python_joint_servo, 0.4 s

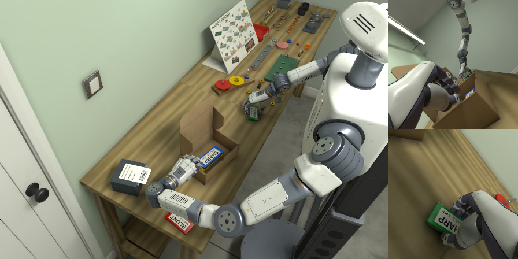R joints -36 65 -6 110 35 -25 23, 355 -399 20, 0 0 -100, 97 22 0, 45, tips 16 17 124, 21 77 125, 4 77 125, -13 76 122, -28 74 109. L joints 37 24 -45 48 129 -96 -118, 480 98 105, -20 -75 -63, 33 56 -76, 3, tips 15 -38 124, 21 -55 126, 4 -56 125, -12 -56 122, -28 -59 109. Torso joints 873. Base. Camera 241 815 1136, 23 -64 -73, -93 -36 2
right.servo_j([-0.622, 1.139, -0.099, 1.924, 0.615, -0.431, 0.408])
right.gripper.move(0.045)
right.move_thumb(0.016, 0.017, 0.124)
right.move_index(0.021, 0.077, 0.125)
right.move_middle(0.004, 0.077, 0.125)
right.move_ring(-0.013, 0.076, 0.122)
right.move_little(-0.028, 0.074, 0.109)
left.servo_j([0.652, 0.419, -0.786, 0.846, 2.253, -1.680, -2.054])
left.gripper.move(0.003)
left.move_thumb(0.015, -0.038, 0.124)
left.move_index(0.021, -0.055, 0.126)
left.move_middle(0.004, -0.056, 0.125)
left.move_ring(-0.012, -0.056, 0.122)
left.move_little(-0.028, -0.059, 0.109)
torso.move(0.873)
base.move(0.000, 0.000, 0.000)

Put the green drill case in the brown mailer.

right.servo_j([-0.680, 1.097, 0.069, 2.223, 0.518, -0.751, 0.583])
right.gripper.move(0.029)
right.move_thumb(0.017, 0.044, 0.118)
right.move_index(0.021, 0.060, 0.122)
right.move_middle(0.004, 0.068, 0.123)
right.move_ring(-0.013, 0.073, 0.121)
right.move_little(-0.028, 0.071, 0.109)
left.servo_j([0.653, 0.419, -0.786, 0.845, 2.253, -1.681, -2.054])
left.gripper.move(0.004)
left.move_thumb(0.015, -0.037, 0.125)
left.move_index(0.021, -0.056, 0.126)
